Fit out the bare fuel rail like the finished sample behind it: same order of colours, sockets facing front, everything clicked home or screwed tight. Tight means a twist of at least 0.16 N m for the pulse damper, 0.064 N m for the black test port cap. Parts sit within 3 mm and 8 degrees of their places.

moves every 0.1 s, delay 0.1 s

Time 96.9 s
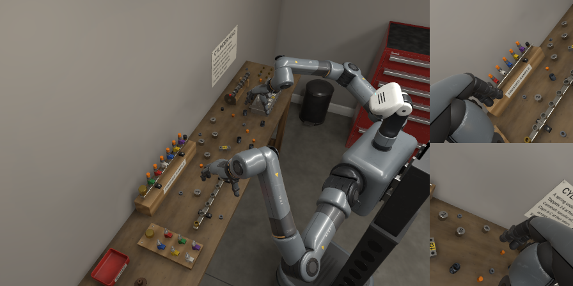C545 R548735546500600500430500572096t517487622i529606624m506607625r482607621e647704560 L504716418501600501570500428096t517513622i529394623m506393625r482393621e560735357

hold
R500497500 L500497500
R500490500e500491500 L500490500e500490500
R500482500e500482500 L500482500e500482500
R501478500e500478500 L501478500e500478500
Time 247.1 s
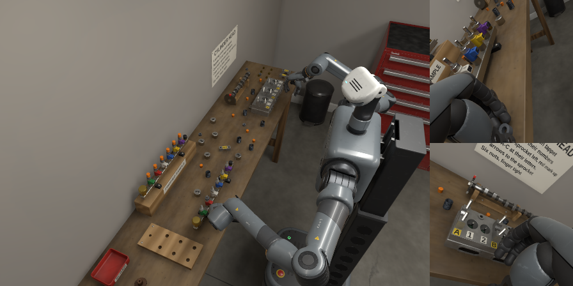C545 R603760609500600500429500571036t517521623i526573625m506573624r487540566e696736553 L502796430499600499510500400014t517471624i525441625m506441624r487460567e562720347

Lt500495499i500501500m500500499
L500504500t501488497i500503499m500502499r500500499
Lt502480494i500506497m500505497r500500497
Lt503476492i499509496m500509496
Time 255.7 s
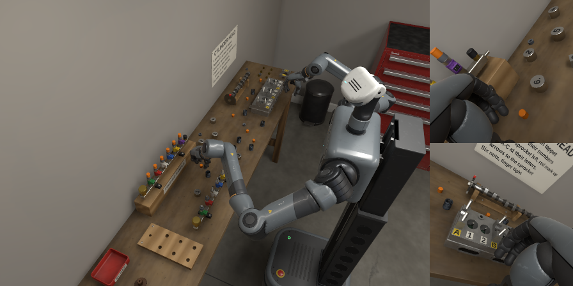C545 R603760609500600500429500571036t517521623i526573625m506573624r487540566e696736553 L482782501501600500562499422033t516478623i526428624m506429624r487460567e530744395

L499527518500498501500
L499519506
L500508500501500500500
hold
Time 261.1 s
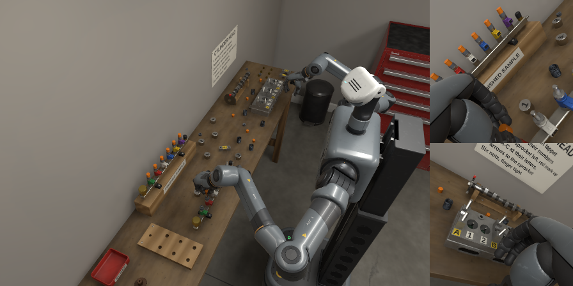C545 R603760609500600500429500571036t517521623i526573625m506573624r487540566e696736553 L488768449500600500577500436005t517468623i524444625m506448624r487458557e551725354

L502503492500500499500
L501502494
hold
L500501500
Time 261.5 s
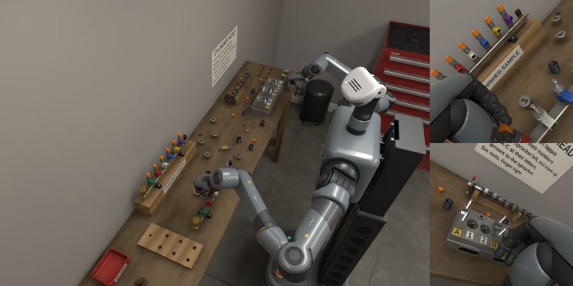C545 R603760609500600500429500571036t517521623i526573625m506573624r487540566e696736553 L488768447500600500577500436005t517468623i524444625m506448624r487458557e553724353

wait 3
L500501500
L500502500500500501500
L500506499
L500509499
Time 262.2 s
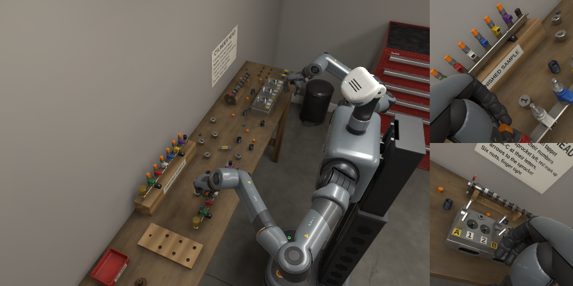C545 R603760609500600500429500571036t517521623i526573625m506573624r487540566e696736553 L488769447500600500577500436005t517468623i524444625m506448624r487458557e553724353

L500509500
L500507500
L500504500
hold
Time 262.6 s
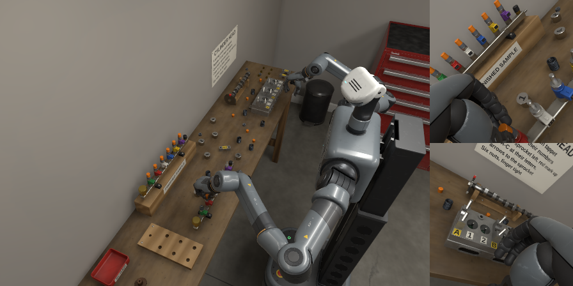C545 R603760609500600500429500571036t517521623i526573625m506573624r487540566e696736553 L488772447499600500577501436005t517468624i524445625m506448624r487458557e553726353

hold
Lt500489497i499507498m500504498r500499500
L500502499t500496499i500502499m500501499
Lt500501500i500499500m500499500r500501500
L500501500t500501500i500499500m500499500r500501500
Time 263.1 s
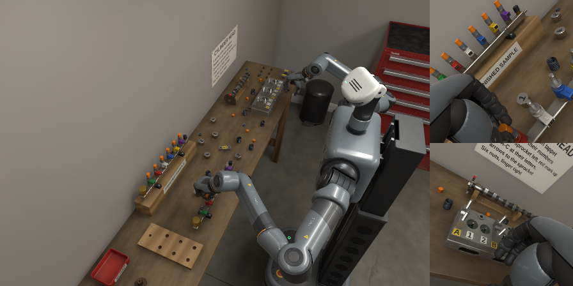C545 R603760609500600500429500571036t517521623i526573625m506573624r487540566e696736553 L488772447499600500577501436007t517469624i524444625m506448624r486457557e553726353

Lt500502500i500498500m500498500
L500499499t500502500i500497500m500497500
L500496499t500505500i501492500m500492500r500500502
L499492501t500509500i501488500m500483500r500501505
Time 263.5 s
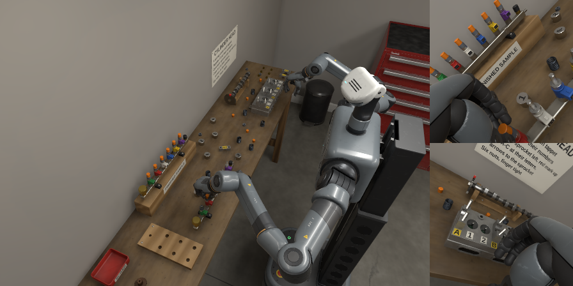C545 R603760609500600500429500571036t517521623i526573625m506573624r487540566e696736553 L488772447500600500577500436012t517472624i525441625m506445624r487458557e553725353

L494489504499500498500t500512500i501486500m500482501r500502506
L488489507497500495500t500508500i501490500r500501506
L483494510495500494500t500502500m500495500r500500505
L482501511496500495500
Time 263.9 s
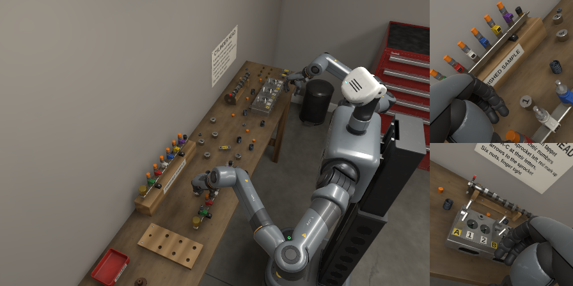C545 R603760609500600500429500571036t517521623i526573625m506573624r487540566e696736553 L486768448503600498577496436039t517482624i526427625m506427625r487460563e550726356

L488506508498500497500
L497509503r500500501
L501512499
L501517498t500498500
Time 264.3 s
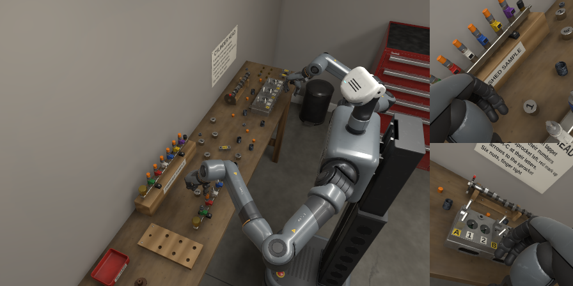C545 R603760609500600500429500571036t517521623i526573625m506573624r487540566e696736553 L481769452508600494576490436041t516483624i526426625m506426624r487460566e543729362

L501521499t501498500
L500523499t501498500
L500524497t502497500
Lt503495500
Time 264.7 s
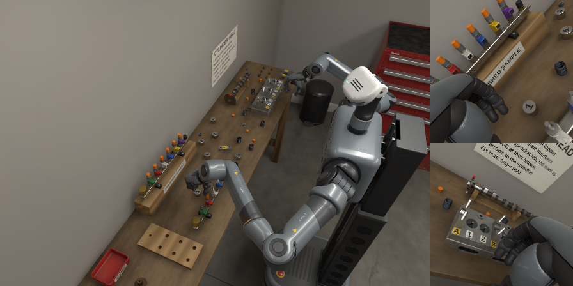C545 R604760609500600500429500571036t517521623i526573625m506573624r487540566e696736553 L481769452508599493576490436042t515484623i526426625m506426624r487460567e543730363

hold
Lt504495501
L500520497t503496501i500503500m500503500
L501506498t502495501
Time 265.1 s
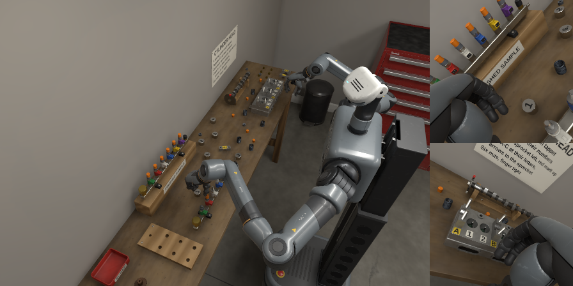C545 R604760609500600500429500571036t517521623i526573625m506573624r487540566e696736553 L481769452509599493576489436041t515483623i526426625m506426624r487460567e543730363

L502490500501500501500m500502500
L507479512502503502500t501499500i500501500e498490499
L516475525502506503500t500495499i500503499m500503499r500500499e493495506
L525487536502507502500t500499500i500500499m500500501r500500501e490506513
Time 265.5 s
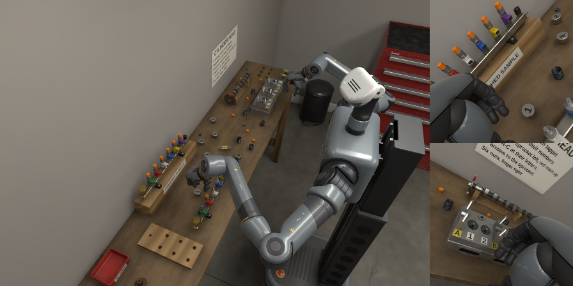C545 R603760609500600500429500571036t517521623i526573625m506573624r487540566e696736553 L484763457508599493573490433033t517478623i526429624m506429624r487460566e541727364

L528499543502508501500i500499500m500499500r500500501e487512519
L526505544502508501500
L526506544502508501500
L528505543501508501500r500500499
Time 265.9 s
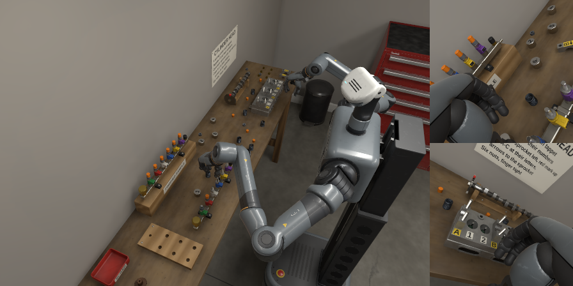C545 R603760609500600500429500571036t517521623i526573625m506573624r487540566e696736553 L495763473506600495566492425033t517478623i526428624m506428624r487460567e537731371

L529505544501509501500
L528505544502509501500
L527506544502508500500
L527508543502508500500
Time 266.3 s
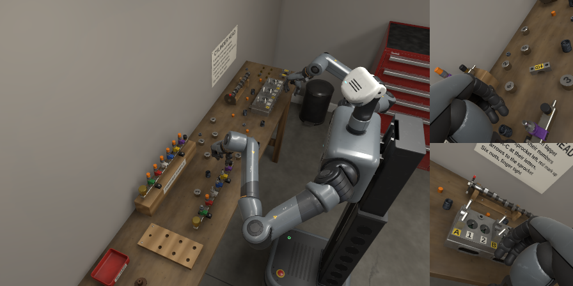C545 R603760609500600500429500571036t517521623i526573625m506573624r487540566e696736553 L507766492504600495556494417033t517478623i526428624m506428624r487460566e531737384

L527510543501508501500
L527511543501508501500
L527512543502509500500
L527513542502509500500e498506535
